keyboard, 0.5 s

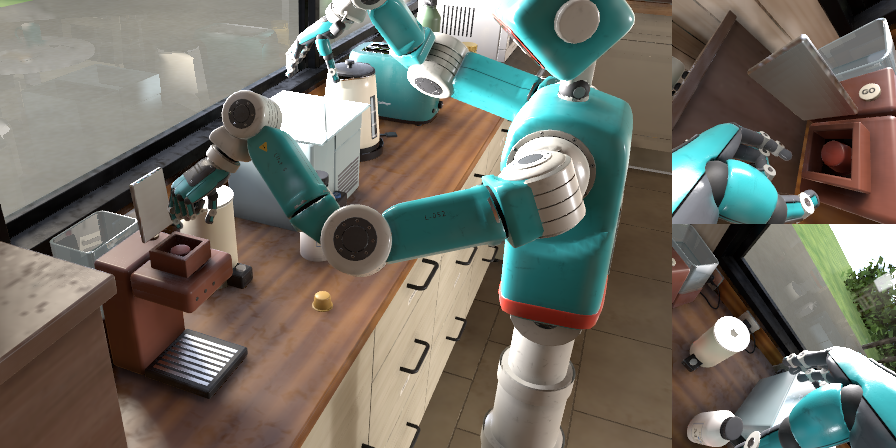R -31 297 994, 0 100 0, -92 0 40, 63, tips 10 -8 81, 14 69 82, 3 70 83, -8 70 80, -19 69 68. L -181 425 758, -5 100 8, 90 1 43, 18, tips 9 -11 82, 10 -50 83, 4 -28 47, -7 -26 41, -14 -26 37. Camera 1545, 1 49 87, 100 -2 0

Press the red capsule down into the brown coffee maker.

R> s1 L> d40 r17 s17 x1 middle 0 -1 1 ring 0 -1 3 little 0 0 1
